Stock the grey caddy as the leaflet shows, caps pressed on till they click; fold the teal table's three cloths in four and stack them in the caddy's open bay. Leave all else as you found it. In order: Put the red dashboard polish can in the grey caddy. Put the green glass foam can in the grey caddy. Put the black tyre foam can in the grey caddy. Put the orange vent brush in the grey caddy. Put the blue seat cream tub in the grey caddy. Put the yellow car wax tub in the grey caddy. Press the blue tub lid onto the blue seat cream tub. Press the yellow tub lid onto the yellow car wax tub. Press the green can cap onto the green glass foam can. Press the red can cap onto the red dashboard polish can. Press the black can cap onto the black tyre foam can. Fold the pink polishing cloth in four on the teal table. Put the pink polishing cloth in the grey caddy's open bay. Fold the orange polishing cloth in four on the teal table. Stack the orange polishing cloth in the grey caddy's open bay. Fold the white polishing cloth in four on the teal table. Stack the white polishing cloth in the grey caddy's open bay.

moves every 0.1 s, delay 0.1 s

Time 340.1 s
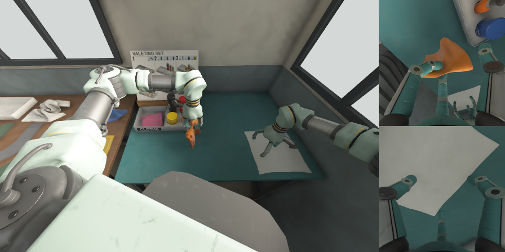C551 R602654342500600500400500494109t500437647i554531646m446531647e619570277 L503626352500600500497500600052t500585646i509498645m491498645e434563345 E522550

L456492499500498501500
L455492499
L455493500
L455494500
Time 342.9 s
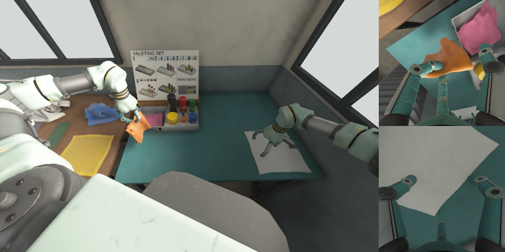C551 R603654342500600500400500494109t500437647i554531646m446531647e620570277 L432622358500600500492500600052t500585646i509498645m491498645e380557311 E522550

L503498498
hold
hold
hold
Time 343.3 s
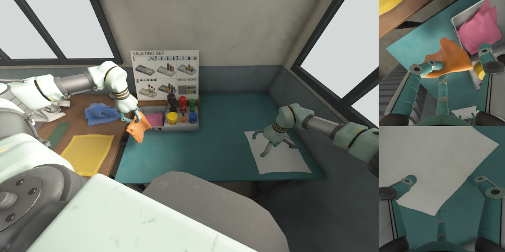C551 R603654342500600500400500494109t500437647i554531646m446531647e620570277 L433622358500600500492500600052t500585646i509498645m491498645e380557311 E522550

hold
hold
hold
hold
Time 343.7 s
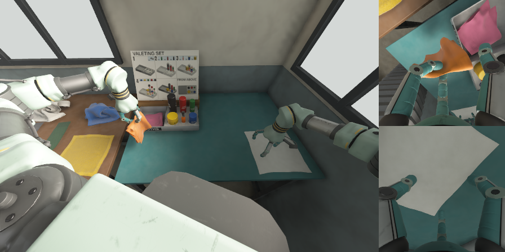C551 R603654342500600500400500494109t500437647i554531646m446531647e620570277 L433622358500600500492500600052t500585646i509498645m491498645e380557311 E522550

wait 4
L495498502500499500500
L490498506500498500500
L482498511500497500500
L477498514500496500500
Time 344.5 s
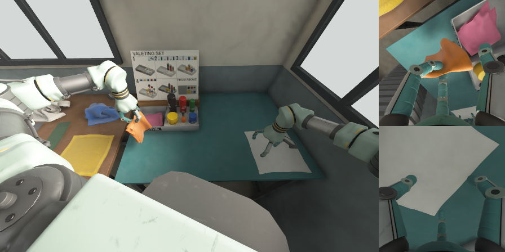C551 R603654342500600500400500494109t500437647i554531646m446531647e619570277 L431622359500600500491500600052t500585646i509498645m491498645e380557311 E522550

L473497516500495501500
L471497517500495501500
L471497518501495501500
L472497518501496500500
